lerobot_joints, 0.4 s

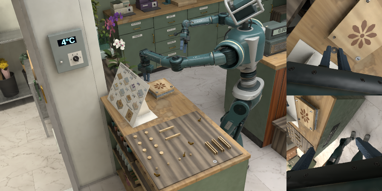R joints 92 34 -95 74 -54 74 -159, 527 -94 1069, -16 55 -82, 19 -80 -57, 110. L joints 79 29 -77 45 78 -88 109, 623 297 978, 1 0 -100, -100 -6 -1, 18. Torso joints 473. Base. Camera -489 1802 2034, 51 -67 -54, -82 -56 -9
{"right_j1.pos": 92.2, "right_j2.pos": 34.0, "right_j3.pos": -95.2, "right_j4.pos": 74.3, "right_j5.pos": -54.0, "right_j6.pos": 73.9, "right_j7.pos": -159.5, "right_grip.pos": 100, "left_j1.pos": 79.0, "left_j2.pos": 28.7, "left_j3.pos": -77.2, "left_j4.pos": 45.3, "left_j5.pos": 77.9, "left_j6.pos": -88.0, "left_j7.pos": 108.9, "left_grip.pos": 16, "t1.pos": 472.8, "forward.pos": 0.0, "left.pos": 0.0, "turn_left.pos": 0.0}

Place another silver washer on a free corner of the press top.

{"right_j1.pos": 92.2, "right_j2.pos": 34.0, "right_j3.pos": -95.2, "right_j4.pos": 74.4, "right_j5.pos": -54.0, "right_j6.pos": 73.9, "right_j7.pos": -159.4, "right_grip.pos": 100, "left_j1.pos": 79.0, "left_j2.pos": 28.7, "left_j3.pos": -77.2, "left_j4.pos": 45.4, "left_j5.pos": 77.9, "left_j6.pos": -88.0, "left_j7.pos": 108.9, "left_grip.pos": 12, "t1.pos": 472.8, "forward.pos": 5.1, "left.pos": -12.3, "turn_left.pos": 0.0}
